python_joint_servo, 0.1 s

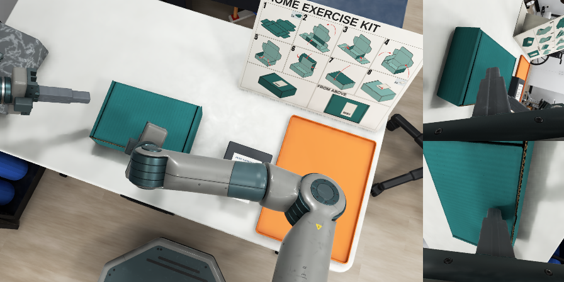R joints 64 8 -85 115 -139 85 14, 507 160 836, 36 36 -86, -93 11 -35, 0. L joints 12 72 -22 111 114 -45 45, 549 327 888, 39 -75 -53, 40 -38 83, 0. Torso joints 672. Base. Camera 317 -93 1767, 25 9 -96, 33 -94 0
right.servo_j([1.123, 0.133, -1.477, 1.999, -2.424, 1.486, 0.251])
right.gripper.move(0.000)
left.servo_j([0.217, 1.249, -0.385, 1.936, 1.983, -0.791, 0.789])
left.gripper.move(0.000)
torso.move(0.672)
base.move(0.000, 0.000, 0.000)

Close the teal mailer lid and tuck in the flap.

right.servo_j([1.109, 0.135, -1.489, 1.987, -2.440, 1.470, 0.247])
left.servo_j([0.518, 1.157, -0.516, 1.930, 1.671, -1.064, 1.098])
